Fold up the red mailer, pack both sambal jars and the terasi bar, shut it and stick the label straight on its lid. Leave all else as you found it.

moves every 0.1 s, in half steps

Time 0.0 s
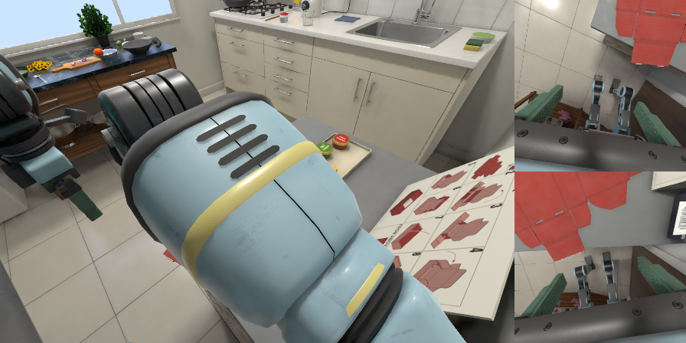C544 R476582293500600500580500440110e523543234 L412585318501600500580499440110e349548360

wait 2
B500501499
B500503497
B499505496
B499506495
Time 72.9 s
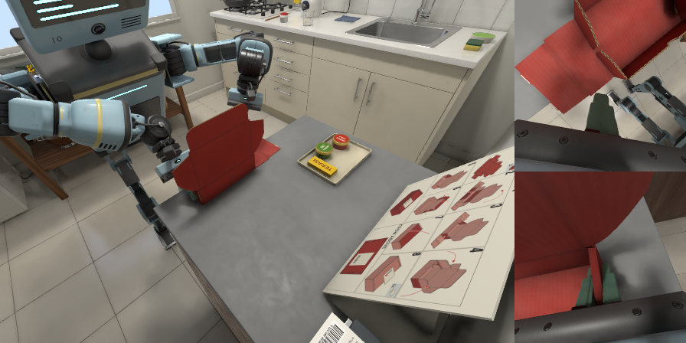C544 R451628355545575452428498430009e369549348 L481616419476594477403478508000e495573507

L518514517490470519500
L518512517490470519500
L520514516490470519500
L520512516490470519500
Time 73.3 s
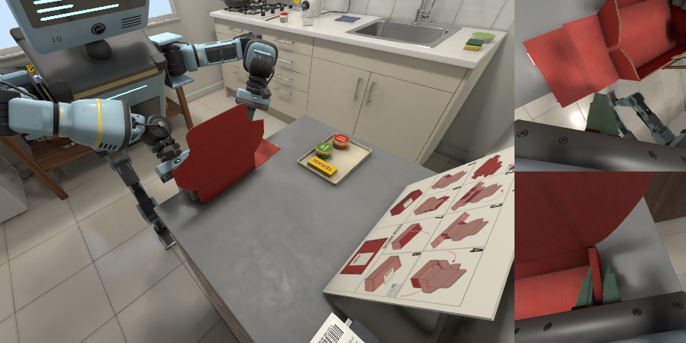C544 R451628355545575452428498430009e369549348 L485619423470588464407464489000e493577518

L520512516490470519500
L518514515490470519500
L519514514490470519500
L520514516490470519500
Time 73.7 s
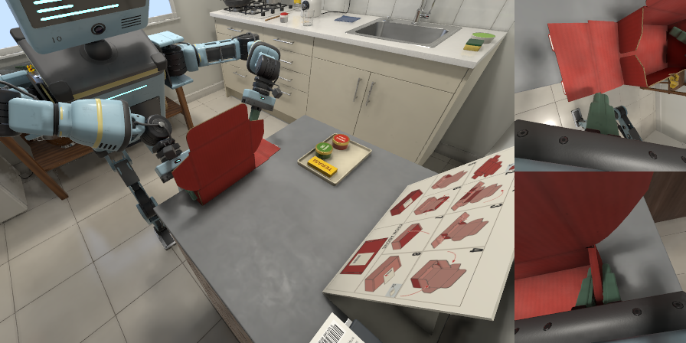C544 R451628355545575452428498430009e369549348 L489621427468580450418450472000e489579528

L520514516490468519500
L518512517490470519500
L518512517490470521500
L520514516490470519500
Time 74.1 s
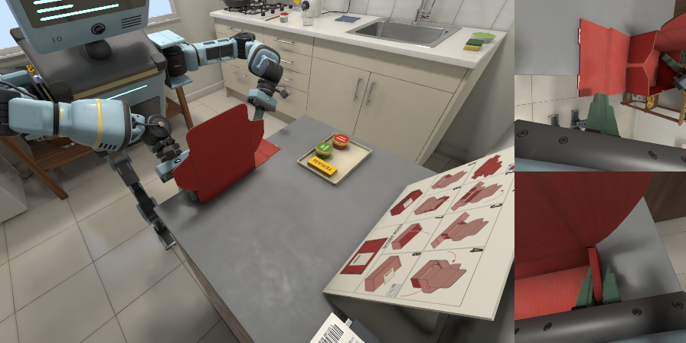C544 R451628355545575452428498430009e369549348 L493624430470571437435436459000e485580537

L520514516490470519500
L518512515491472516500
L512508508494482511500
hold
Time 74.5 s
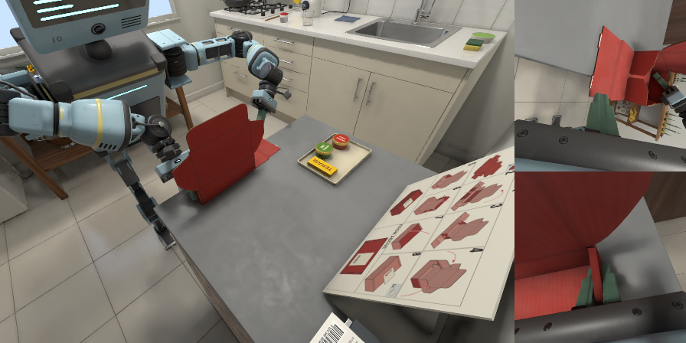C544 R451628355545575452428498430009e369549348 L496626433474565428449428453000e481580543

L502502500
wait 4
L500500498
hold
hold
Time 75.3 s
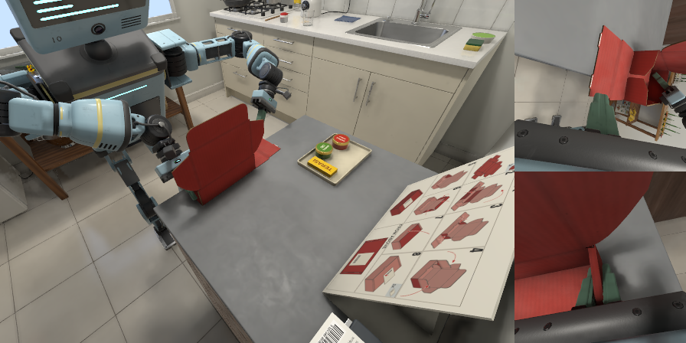C544 R451628355545575452428498430009e369549348 L496625433474565428449428453000e481580543

hold
L512538499496496501500
L522570499494494501500
L518566498494494501500
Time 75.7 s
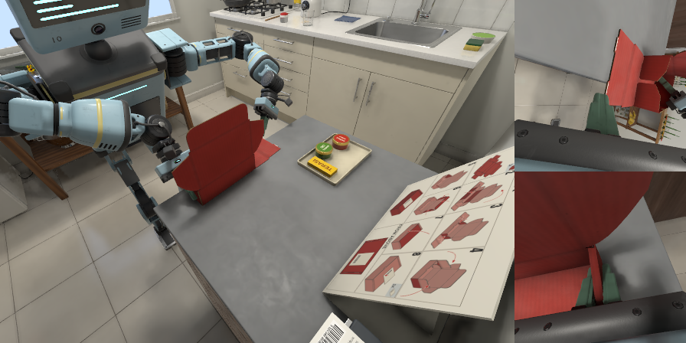C544 R451628355545575452428498430009e369549348 L498635433475562426451426454000e481582543

L507542492496496501500
L491524486
L481510478500498500500
L483482477
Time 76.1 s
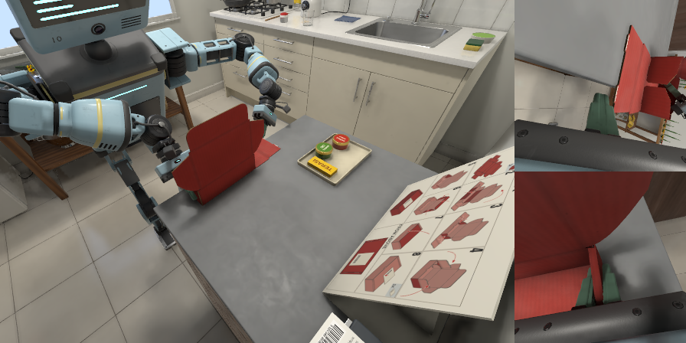C544 R451628355545575452428498430009e369549348 L496638430476561425452425454000e482583541

L487454480
L492440483
L490438482
L486440474
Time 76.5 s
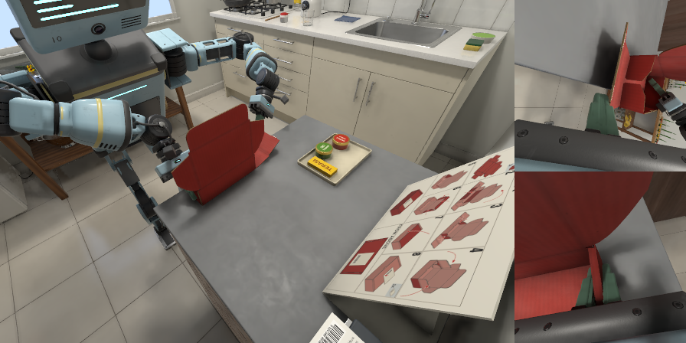C544 R451628355544575451428498431009e369549348 L493625427477561425452425454000e482582541

L479442470
L474446467e513488483
L469450462e516486478
L464458457
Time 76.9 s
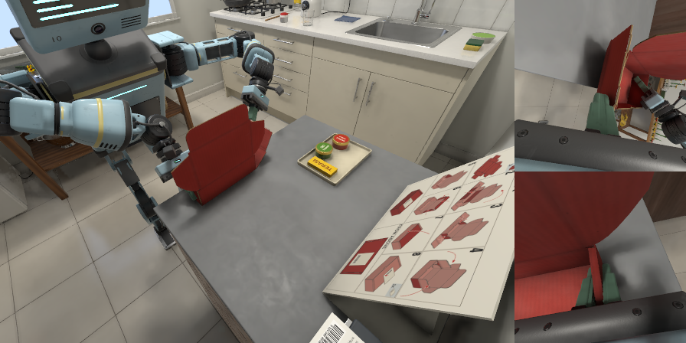C544 R450628355544575451427498431009e369549348 L487614420477561425452425454000e484579538

L462466457
L460472456
L465480461500498500500
L500504498500498498500
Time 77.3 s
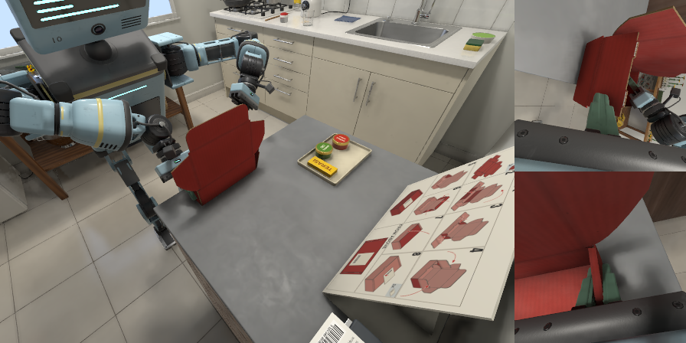C544 R450628355544575451427498431009e369549348 L479608412477561424452425454000e488578531

L539528537497496497500
L554550552493492495500
L551560546492488493500
L549564538492486492500
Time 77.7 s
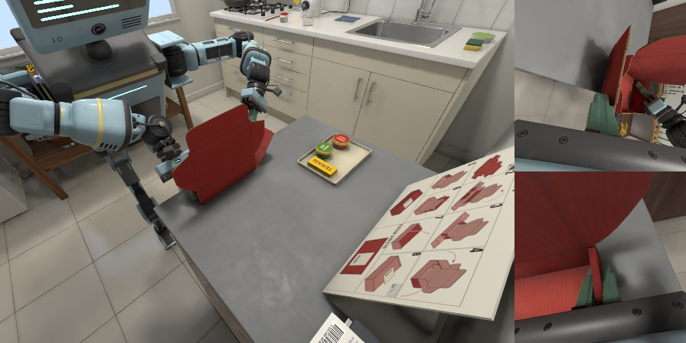C544 R450628355544575451427498431009e369549348 L490619422485558420452425454000e483580540

L553562525490484490500
L561542489490482490500
L567518450490482490500
L569504432490482490500
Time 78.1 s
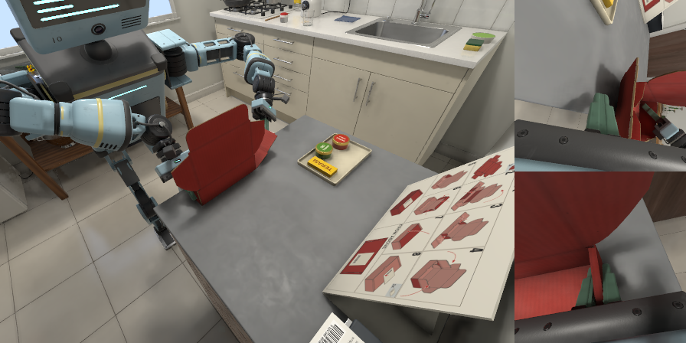C544 R450628355544575451427498431009e369549348 L503626417500552415452425455000e483582539

L566502436492484490500e531504446
L542500460494490493500
hold
hold
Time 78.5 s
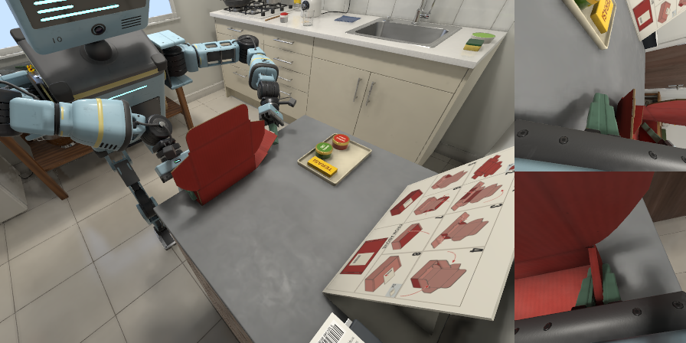C544 R450628355544575451427498431009e369549348 L510626411507549413452425455000e488583532

hold
L495472485500502500540
L486446472500502500540
L473442463502502500540
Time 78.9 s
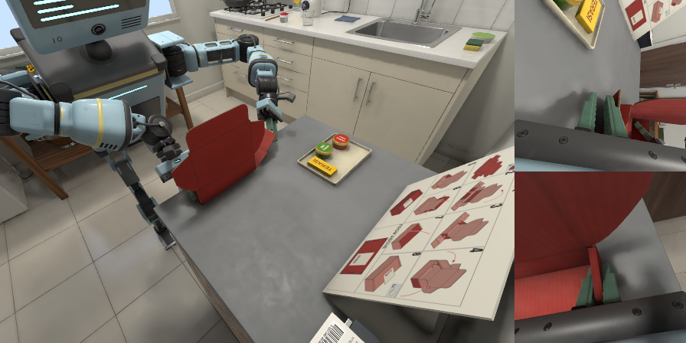C544 R450628355544575451427498431009e369549348 L508618407506549413451425455021e488582531

L462452457502500502537
L455464453500500500500
L452476449
L450494448500500500500
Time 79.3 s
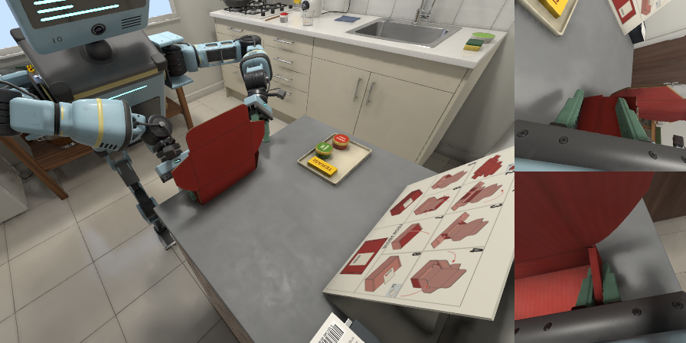C544 R450628355544575451427498431009e369549348 L497611397505549413451425455050e491580523

L450506448502500500500e516502451
L458518456507500494500e515498446
L468526464512500487500
L478522476518500482500
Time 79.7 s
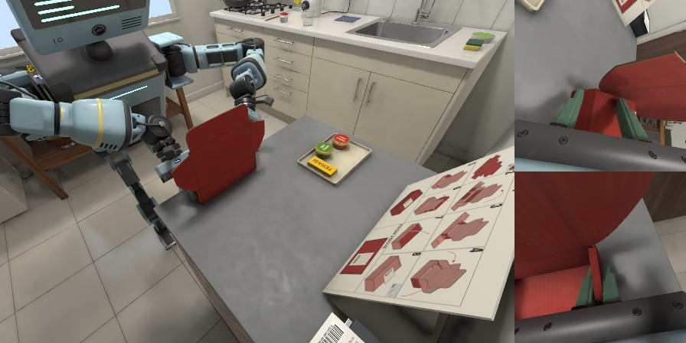C544 R450628355544575451427498431009e369549348 L488615389509554416446432450050e494581513

L486512485523500476500
L490510492527500474500
L492510493527502476500
L497512495527500476500
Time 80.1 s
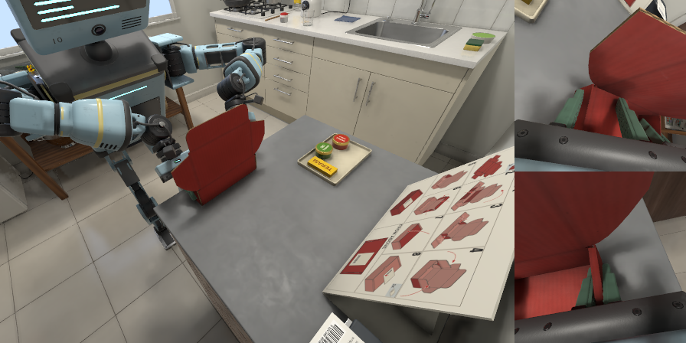C544 R450628355544575451427498431009e369549348 L486616387520565427435453440051e496578503

L499512496527500474500
L499512496527500474500
L501510496527500474500e499476451
L502512498527500474500e497474451
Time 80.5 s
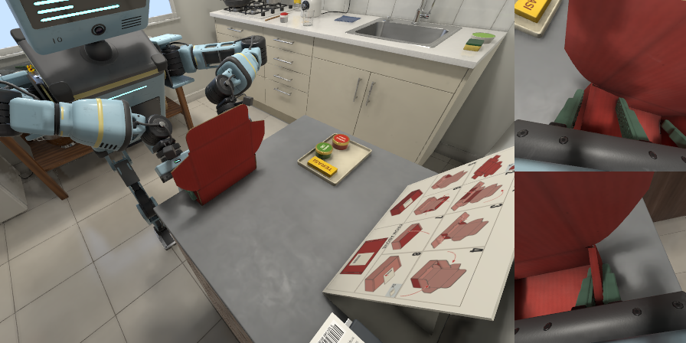C544 R450628355544575451427498431009e369549348 L486618387535572440428480433051e496574492

L502514500525500474500e496482452
L502524500520498479500e494490456
L504532499515498486500e498500472
L504526501509500494500
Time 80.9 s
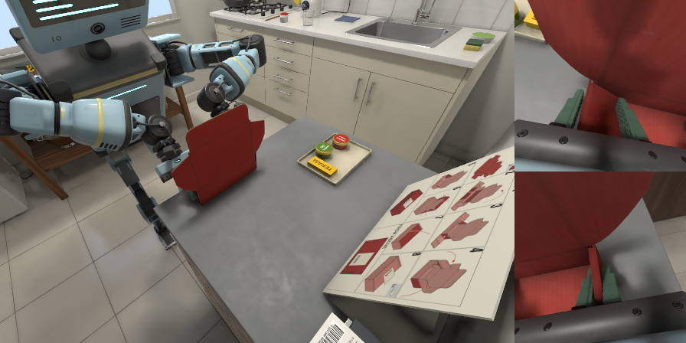C544 R450628355544575451427498431009e369549348 L486623387545574450427499432051e495571483

hold
hold
L510514506500500500480
L516526515
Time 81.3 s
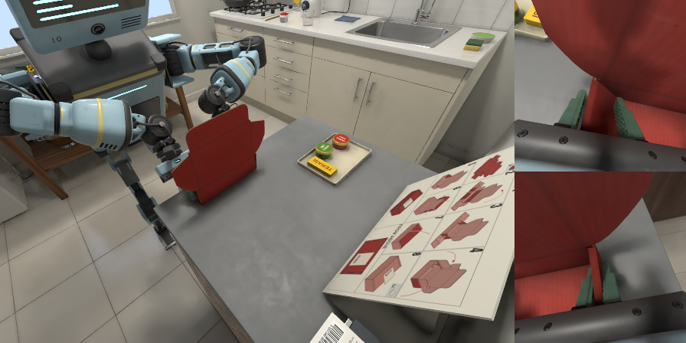C544 R450628355544575451427498431009e369549348 L487625388545574450427499432037e495572484

L515522511502500502500
hold
hold
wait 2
L509504504503500497476
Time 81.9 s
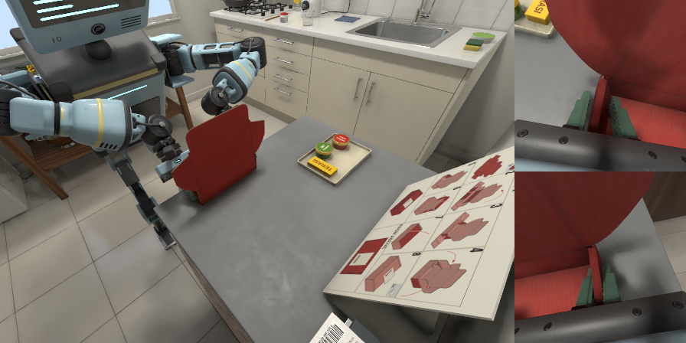C544 R450628355544575451427498431009e369549348 L488626389545575450427499432031e495574485

L512504508505500495500
L514504509502500498500
L516504509498498502500
L511506504495498507500
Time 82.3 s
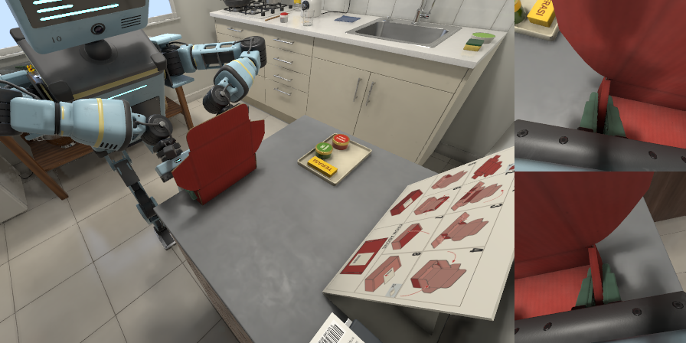C544 R451628356544575451428498431009e369549348 L489626390544574449426498433009e496574488

L506504501494498510500
L508500500500498502500
L509498502507498494496
L506496501505500495504
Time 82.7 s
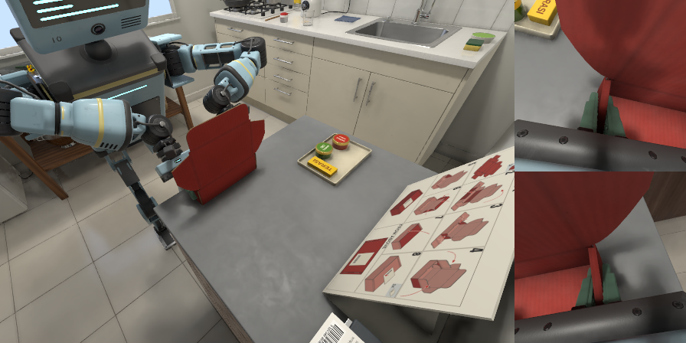C544 R451628356544575451428498431009e369549348 L489626390544574449426498433009e496574488

L506496501
L506498501502498500500
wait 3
L506510501503498497500
L506522501505498497500e500502490
